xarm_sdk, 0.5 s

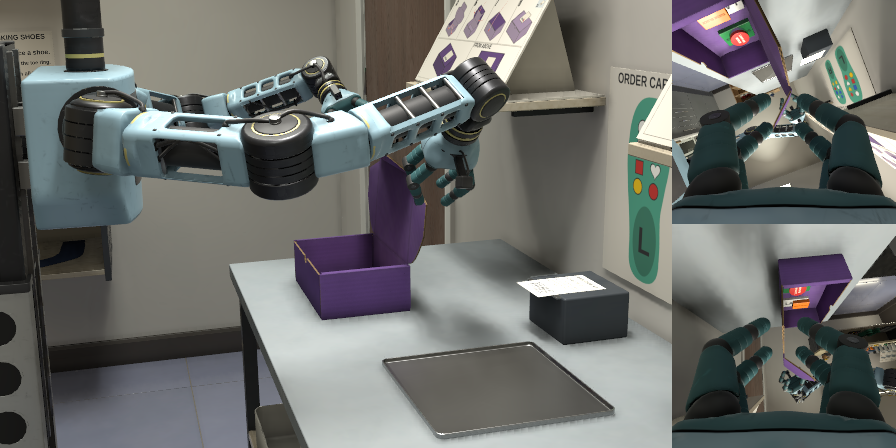R 581 -192 1026, -9 64 -76, -99 0 12, 27, tips 19 -22 131, 19 22 131, -19 22 131, -19 -22 131. L 560 155 1061, 15 -88 -46, 92 -4 38, 26, tips 19 21 131, 19 -21 131, -19 -21 131, -19 21 131. Base. Camera 120 -1535 1326, 22 95 -24, 97 -23 -3
right.set_servo_cartesian([581.1, -192.0, 1025.7, 171.2, 39.5, -95.4])
right.set_gripper_position(206)
right.move_thumb(18.6, -21.6, 130.8)
right.move_index(18.6, 21.7, 131.1)
right.move_middle(-18.6, 21.5, 131.0)
right.move_ring(-18.6, -21.8, 131.1)
left.set_servo_cartesian([559.6, 154.7, 1060.6, 140.3, 53.5, 53.8])
left.set_gripper_position(198)
left.move_thumb(18.6, 20.9, 130.7)
left.move_index(18.6, -21.2, 130.7)
left.move_middle(-18.6, -20.9, 130.9)
left.move_ring(-18.6, 21.0, 131.0)
base.move(0.0, 0.0, 0.0)

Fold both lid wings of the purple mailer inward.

right.set_servo_cartesian([581.1, -192.1, 1025.8, 171.2, 39.5, -95.4])
right.set_gripper_position(207)
right.move_thumb(18.6, -21.6, 131.0)
right.move_index(18.6, 22.3, 131.3)
right.move_middle(-18.6, 21.9, 131.0)
right.move_ring(-18.6, -22.2, 131.2)
left.set_servo_cartesian([582.0, 191.8, 1025.2, 188.7, 40.0, 95.4])
left.set_gripper_position(208)
left.move_thumb(18.6, 22.0, 130.7)
left.move_index(18.6, -21.7, 130.7)
left.move_middle(-18.6, -21.9, 130.9)
left.move_ring(-18.6, 21.7, 131.0)
